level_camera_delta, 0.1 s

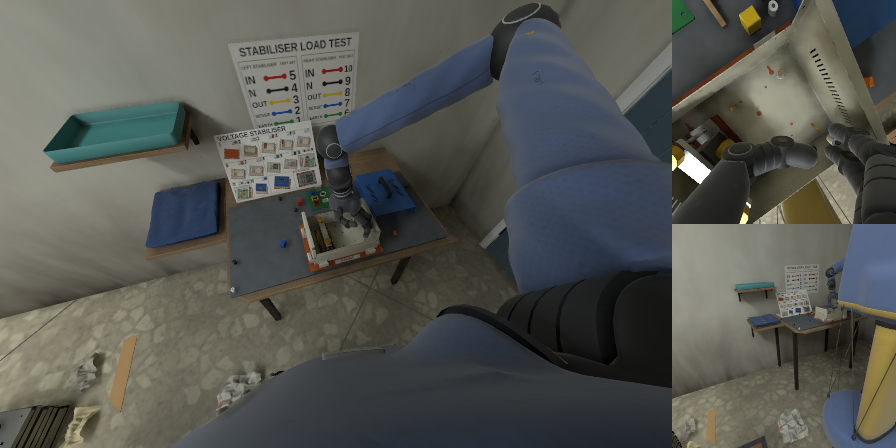R 51 699 509, 17 98 -6, 92 -18 -35, 23, tips 0 22 142, 15 68 178, -15 67 178. Base. Head -17 53. Camera 1574, 0 80 60, 100 0 0

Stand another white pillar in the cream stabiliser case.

R499520499501500500499t500500500i500501500m500500500 B500500500
